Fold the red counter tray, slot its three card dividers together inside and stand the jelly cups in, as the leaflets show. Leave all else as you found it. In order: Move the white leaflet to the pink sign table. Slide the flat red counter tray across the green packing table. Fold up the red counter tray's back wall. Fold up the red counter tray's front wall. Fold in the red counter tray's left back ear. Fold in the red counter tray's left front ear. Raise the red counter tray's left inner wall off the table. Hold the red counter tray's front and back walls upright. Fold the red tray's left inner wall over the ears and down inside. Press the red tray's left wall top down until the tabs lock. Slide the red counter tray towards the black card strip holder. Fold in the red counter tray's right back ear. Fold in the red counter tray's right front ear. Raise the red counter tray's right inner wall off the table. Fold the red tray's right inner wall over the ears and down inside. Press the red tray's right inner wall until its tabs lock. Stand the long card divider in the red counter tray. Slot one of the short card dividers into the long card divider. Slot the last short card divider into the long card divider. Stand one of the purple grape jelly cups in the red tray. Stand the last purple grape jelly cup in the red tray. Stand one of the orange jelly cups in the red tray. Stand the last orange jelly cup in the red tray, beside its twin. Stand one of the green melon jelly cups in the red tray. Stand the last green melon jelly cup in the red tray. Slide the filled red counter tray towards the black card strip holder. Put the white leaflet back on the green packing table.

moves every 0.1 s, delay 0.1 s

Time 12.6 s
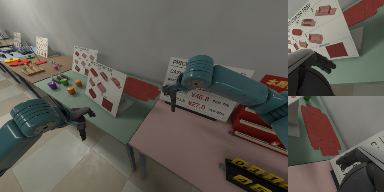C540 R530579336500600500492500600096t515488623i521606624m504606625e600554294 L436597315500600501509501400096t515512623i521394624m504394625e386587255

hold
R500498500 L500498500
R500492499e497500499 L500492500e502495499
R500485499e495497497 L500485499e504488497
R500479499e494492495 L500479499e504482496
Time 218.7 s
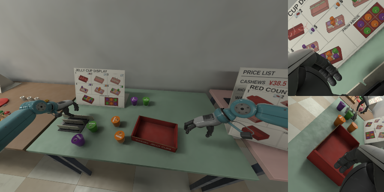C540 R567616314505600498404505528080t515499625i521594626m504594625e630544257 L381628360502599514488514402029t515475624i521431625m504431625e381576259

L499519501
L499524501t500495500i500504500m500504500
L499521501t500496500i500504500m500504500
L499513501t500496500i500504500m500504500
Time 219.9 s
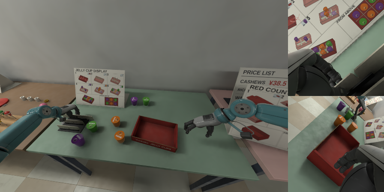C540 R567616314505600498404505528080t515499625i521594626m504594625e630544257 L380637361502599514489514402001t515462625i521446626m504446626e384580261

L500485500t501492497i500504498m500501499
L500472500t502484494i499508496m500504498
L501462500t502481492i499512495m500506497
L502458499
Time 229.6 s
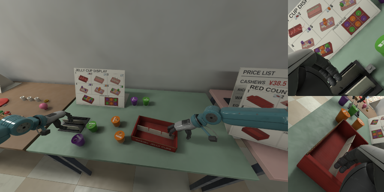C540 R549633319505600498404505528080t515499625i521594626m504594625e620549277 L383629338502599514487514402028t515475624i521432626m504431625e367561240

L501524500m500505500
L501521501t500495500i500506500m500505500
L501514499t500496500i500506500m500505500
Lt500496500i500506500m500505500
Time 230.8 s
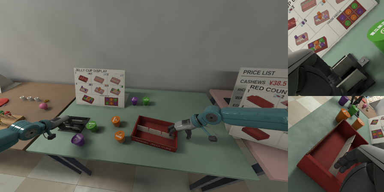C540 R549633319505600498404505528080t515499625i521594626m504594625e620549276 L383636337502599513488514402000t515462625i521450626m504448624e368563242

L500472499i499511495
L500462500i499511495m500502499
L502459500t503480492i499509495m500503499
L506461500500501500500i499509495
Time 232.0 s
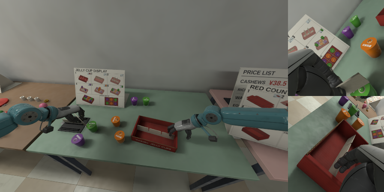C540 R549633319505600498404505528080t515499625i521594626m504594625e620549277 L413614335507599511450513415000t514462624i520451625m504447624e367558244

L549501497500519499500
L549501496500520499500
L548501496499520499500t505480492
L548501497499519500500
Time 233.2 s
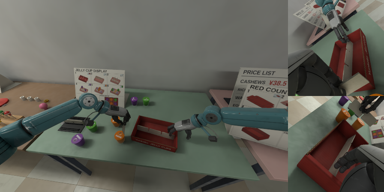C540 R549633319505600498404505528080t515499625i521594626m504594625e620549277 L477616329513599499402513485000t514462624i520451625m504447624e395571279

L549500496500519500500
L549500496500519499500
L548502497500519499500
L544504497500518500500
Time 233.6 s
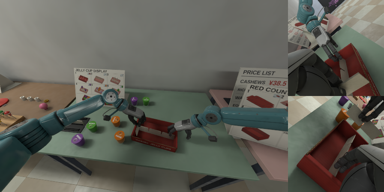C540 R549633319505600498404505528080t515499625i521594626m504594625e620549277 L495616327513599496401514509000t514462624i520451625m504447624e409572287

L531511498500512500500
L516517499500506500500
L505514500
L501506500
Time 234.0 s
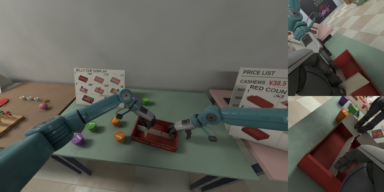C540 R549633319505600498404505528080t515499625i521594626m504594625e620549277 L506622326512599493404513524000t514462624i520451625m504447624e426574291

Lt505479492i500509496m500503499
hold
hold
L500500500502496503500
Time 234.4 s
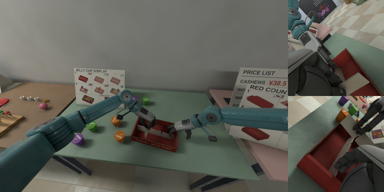C540 R549633319505600498404505528080t515499625i521594626m504594625e620549277 L506622326512599493404513524000t514462624i520451625m504447625e426575291

L500500500504492505500
L500500499505491506500e491491502
L500501499504491506500
L500500500502494504500
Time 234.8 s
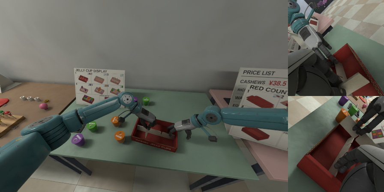C540 R549633319505600498404505528080t515499625i521594626m504594625e620549277 L506622326505600500401504513000t514462624i520451625m504447625e422572292

hold
hold
hold
L501503500501500500500
L501507500
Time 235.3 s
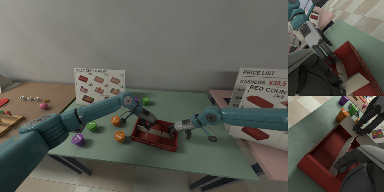C540 R549633319505600498404505528080t515499625i521594626m504594625e620549277 L506623327503600501401503511000t514462624i520451625m504447625e422572292

L500510499
L500511500t506478491
L500511500
L500511501
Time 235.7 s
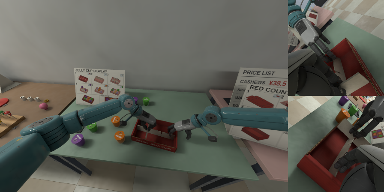C540 R549633319505600498404505528080t515499625i521594626m504594625e620549277 L506627326503600502401503511000t514462624i520451625m504447625e423574291

L500512501
L500514500
L500515500
L500515500
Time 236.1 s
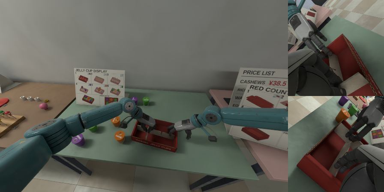C540 R549633319505600498404505528080t515499625i521594626m504594625e620549277 L506633327503600502401503511000t515462624i520451625m504447625e424577290

L500516500
L500515500
L500509500
hold
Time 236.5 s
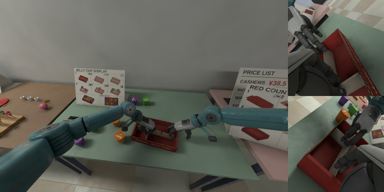C540 R549633319505600498404505528080t515499625i521594626m504594625e620549277 L506638327503600502401503511000t515462624i520451625m504447625e425579289

hold
R500488500t500502500i500498500m500497500 L500501501t504483494i500506497m500502499
R500475500t500504500i500496500m500496500 L500500502t501494499i500502500m500501500
R500469500t501500500i500501500m500499500 Lt500501500i500499500m500499500
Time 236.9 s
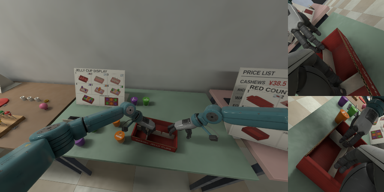C540 R549628319505600499404505528076t515501625i521592626m504592625e621547275 L506638327503600502401503511000t514463625i520450625m504447625e426579289

R500472500t500508500i500495500m500497500 L500499501t500501500i500499501m500499500
R500483500t500501500i500499500m500499500 L500498500t500501500i500498501m500498500
R500493500t500506500i500496500m500497500 L500496500t501501500i499496501m500497500
Rt500498500i500501500m499500500 L500491500t501505499i499493500m500494500
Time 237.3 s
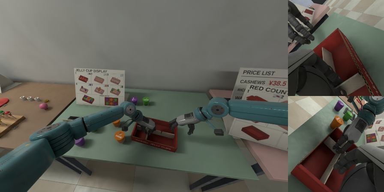C540 R549620319505600499404505528070t515505625i521589626m504590625e622545273 L506638327503600502401503511003t514465625i520448626m504444625e426579289

L500484500t501510499i500485499m500489500
Rm500501500 L500471500t500511500i501488499m500488501
L497462500500499500500t500507500i501488499e488480507
L488464501500496499500i501494500
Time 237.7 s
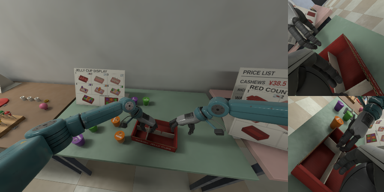C540 R549620319505600498404505528072t515503625i521590626m504590625e622545273 L506626327503600502401503510027t515475624i520434625m504432626e422574291

L477473502500492499500
L462485505500486499500
L451495508500482499500
L446500509500480499500
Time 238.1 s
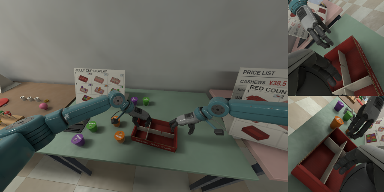C540 R549620319505600498404505528072t515503625i521590626m504590625e622545273 L491619329504600503400505492030t515476624i521431625m504431626e407570287

L445501509501480499500
L445501508501480499500e459494473
Re499496502 L445501509501480498500e463493473
L446501509500480498500
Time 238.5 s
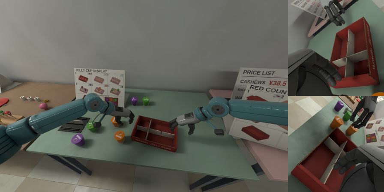C540 R549620319505600498404505528072t515503625i521590626m504590625e622544273 L468619333505600506407507463030t515476624i521431625m504431626e390568276

L446501509500480499500
L446500509501480499500
L445500509501480499500
L445501509501480499500
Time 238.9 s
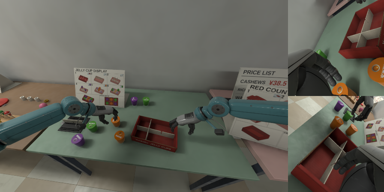C540 R549620319505600498404505528072t515503625i521590626m504590625e622544274 L445619337505600508422509438030t515476624i521431625m504431626e379566264

L445501509501480499500
L445501509500480499500
L445501509500480499500e488490482
L446501509501480499500
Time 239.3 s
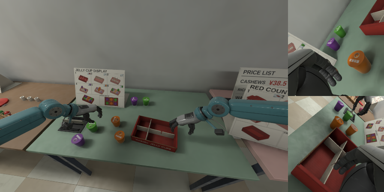C540 R549620319505600498404505528072t515503625i521590626m504590625e622544274 L422619342505599510443511418030t515476624i521431625m504431626e372563255

L446500509501480499500
L445501509501480499500
L445500510501480499500
L448502509501480499500
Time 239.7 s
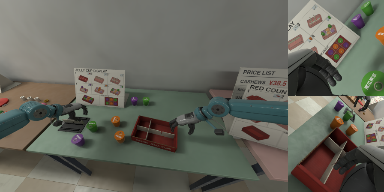C540 R549620319505600498404505528072t515503625i521590626m504590625e622544274 L399620346503599513469513406030t515476624i521431625m504431626e370561250

L453505508501482499500
L468517505501488499500
L483526503500494500500
L494520501
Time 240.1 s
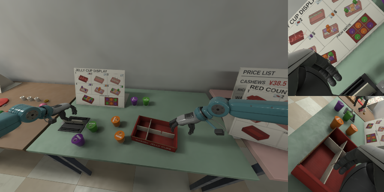C540 R549620319505600498404505528072t515503625i521590626m504590625e622544274 L385626348503599514487514402030t515476624i521431625m504431626e370563249

L498507500
R500500500
hold
hold
L500510500t500495500i500504500m501506499
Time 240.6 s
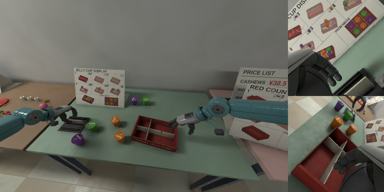C540 R549620319505600498404505528072t515503625i521590626m504590625e622544274 L384628348502599514488514402030t515476624i521431625m504431626e370564250

L500519500
L501523501t500495500i500505500m500506500
L500521501t500496500i500505500m500505500e504505505
L500513500t500496500i500505500m500505500
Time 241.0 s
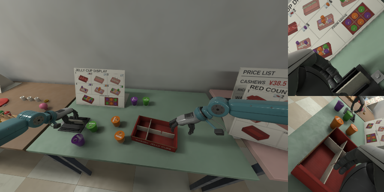C540 R549620319505600498404505528072t515503625i521590626m504590625e622544274 L384634348502599513488514402020t515471624i521435625m504437625e372566251

Lt500496500i500505500m500505500
Lt500496500i500505500m500505500
Lt500496500i500505500m500505500
Lt500496500i500505500m500505500
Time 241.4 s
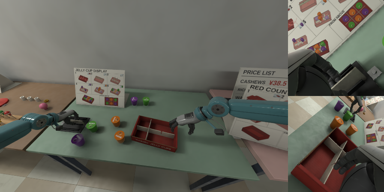C540 R549620319505600498404505528072t515503625i521590626m504590625e622544274 L385637348502599514488514402008t515466624i521442625m504444625e372567252

Lt500496500i500505500m500505500
Lt500496500i500505500
Lt500496500m500500499
L500494500t500494498i500505498m500503498
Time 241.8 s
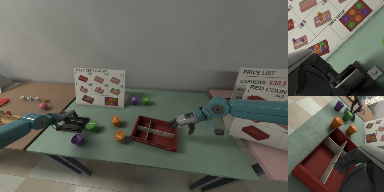C540 R549620319505600498404505528072t515503625i521590626m504590625e622544274 L384637349502599514488514402001t515463625i521447626m504447626e372567252

L500487500t501487495i499509496m500506497
L500477500t502481492i499512494m501508496
L500471500m501507497
L500468500i499512495m501507497
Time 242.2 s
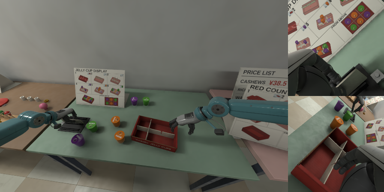C540 R549620319505600498404505528072t515503625i521590626m504590625e622544274 L384630348502599514488514402000t515461624i521448625m504448625e370563250

L501469500
L500469500
L500470500
L500481500
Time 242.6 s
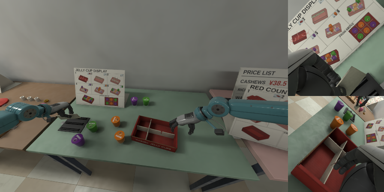C540 R549620319505600498404505528072t515503625i521590626m504590625e622544274 L384617349502599514488514402000t516460624i519448625m505448625e369559248

hold
hold
hold
R500485500 L517498495500505500500
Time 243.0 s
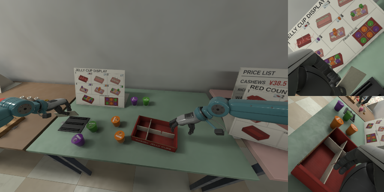C540 R549620319505600498404505528072t515503625i521590626m504590625e622544274 L384614348502599514488514402000t516460624i519448625m505448625e368558248

R499472501 L534496491500510500500
R500477500 L542495488500512500500
R500491500 L542495488500511500500
L541495489500511500500
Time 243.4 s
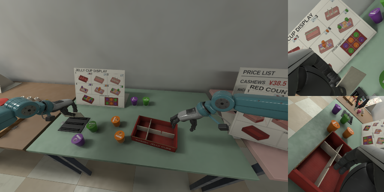C540 R549612319505600499404505528072t515503625i521590626m504590625e623542272 L400612344504599513473514405000t516460624i519448625m505448625e368558247

L541495489500512499500
L542495489500512499500
L542495489500512500500e503500508
L542495489500512500500e503499509
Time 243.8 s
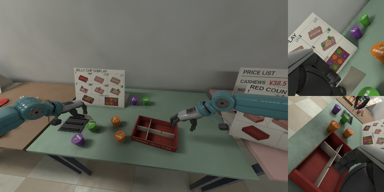C540 R549612319505600498404505528072t515503625i521590626m504590625e623542272 L418610339506599513457514411000t516460624i519448625m505448625e369559249

L541494489500512500500
L541495489499512500500
L539496489499511499500
L525497493500507499500
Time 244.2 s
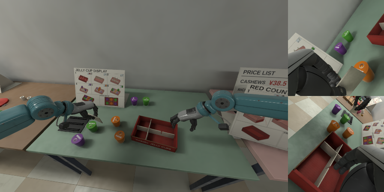C540 R549612319505600498404505528072t515503625i521590626m504590625e623542272 L435608334508599511443514419000t516460624i519448625m505448625e371560254

Lt501482493i501514494
hold
hold
Li497510496m499508496 B502503497
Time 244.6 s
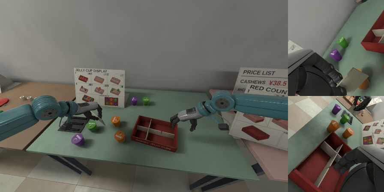C540 R549612319505600498404505528072t515503625i521590626m504590625e623542272 L437607334509599511441514420000t516461624i524449625m505448626e371560254

B508511490
B516522479
Li497511495 B524533469
B530542462
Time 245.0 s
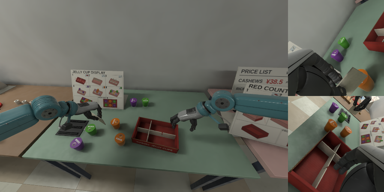C540 R549612319505600499404505528072t515503625i521590626m504590625e623542272 L437607334509599512441514420000t515461624i522448626m503448626e371560254

B534546458
Li499513495m501506497 B536547457
B534545458
B530540462
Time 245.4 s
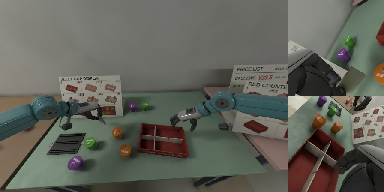C540 R549612319505600498404505528072t515503625i521590626m504590625e623542272 L437607333509599511441514420000t515461624i519448626m503449626e372560254

B524532470
B516522480
B507511490
hold
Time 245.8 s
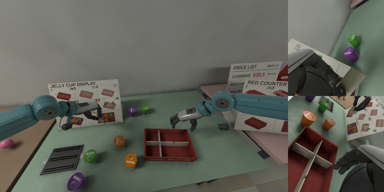C540 R549612319505600498404505528072t515503625i521590626m504590625e624542271 L437608333509599511441514420000t515461624i519448626m503449626e372560254

hold
hold
hold
hold
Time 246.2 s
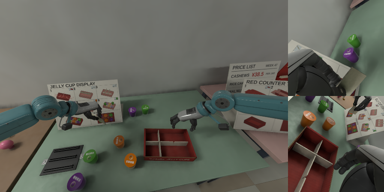C540 R549612319505600498404505528072t515503625i521590626m504590625e623542272 L437607334509599511441514420000t515461624i519448626m503449626e371560254

hold
R482501513500504500500t500499500i500502500m500502500
R463502526500508501500 L504500499500501500500
R453503533501509501500 L521502495501506500500
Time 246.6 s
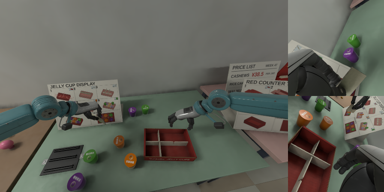C540 R542612325504600498406505533074t515503625i521592626m504592625e618541279 L437607333509599511441514421000t515461624i519448626m503449626e371560255

R453503533501509501500 L542503489501512501500i501514494
R453503532501510501500e458497538 L554504485501515502500
R453503533501510501500e456498534 L556505485502516502500
R453503533502510501500e455501530 L555505486502516501500i497510495m501507496
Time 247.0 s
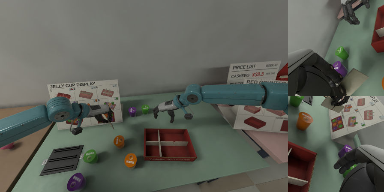C540 R523614338503600498411504546074t515502625i521592626m504592625e601541295 L457609328509599512426514434000t515461624i524450625m503448626e377565263

R452503533502510501500e453504526 L555504486502515501500
R453504533501510501500e451506523 L555505486501515501500
R453503533501510501500e449507519 L555504486501516501500
R453504533501510501500e448509515 L554505485502516501500
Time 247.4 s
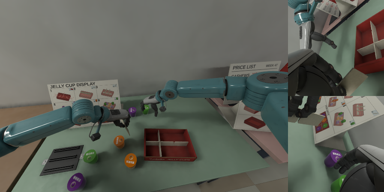C540 R503615352502600498419503558075t515502625i521592626m504592625e581543305 L480611322510599511413514453000t515461624i522449625m504448626e389570274

R453504533502510502500e446511511 L554504485502515501500
R454504533502510502500e443512507 L554505485502515501500
R457506531502509501500 L555504486502516501500
R468515523502507500500 L555505486502516501500
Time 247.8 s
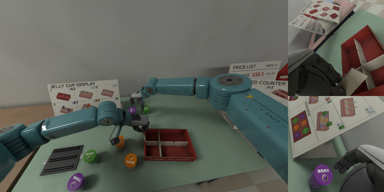C540 R484617366500600499427501569075t515502625i521592626m504592625e558548309 L503613315511599512404513474000t514461624i522449625m504448626e406573285

R481523514501504500500 L555505486501515501500
R492518507501502501500 L555504485501515501500t503482493i498512495m501508496
L555504485502515501500e549497514
L554505486502515500500
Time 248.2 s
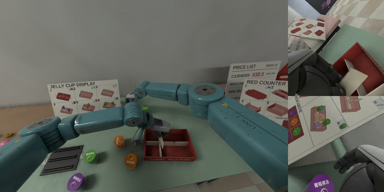C540 R479624369500600499430500571075t515502625i521592626m504592625e548554307 L526615309511599512401512496000t515461624i523449625m504448626e427573292

L550507487502515500500
L535514491501510500500
L519519495501505500500
L506514498
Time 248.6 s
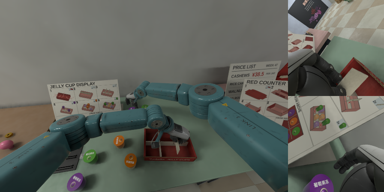C540 R479624369500600500430500571075t515502625i521592626m504592625e548554307 L541619305512599511401511511000t515461624i523449625m504448626e440574293

L501505499
hold
R500500500
hold
L500501500502497500500
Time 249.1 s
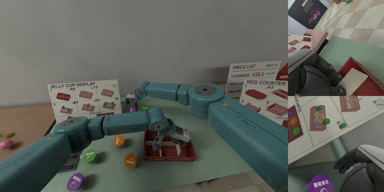C540 R479624369500600500430500571075t515502625i521592626m504592625e549554307 L542621304512599512401511512000t515461624i523449625m504448626e442575292

L499502500507491499500t504481492
L499503499508490498500
L499503499504494498500
L500506500501498500500
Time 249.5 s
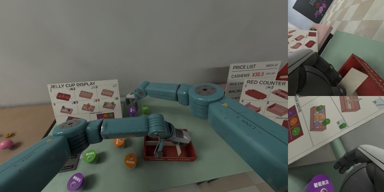C540 R479624369500600500430500571075t515502625i521592626m504592625e549554307 L542622305513597521401513502000t515461624i523449625m504448626e440578291

L500509501
L500511500
L500511501
L500512501
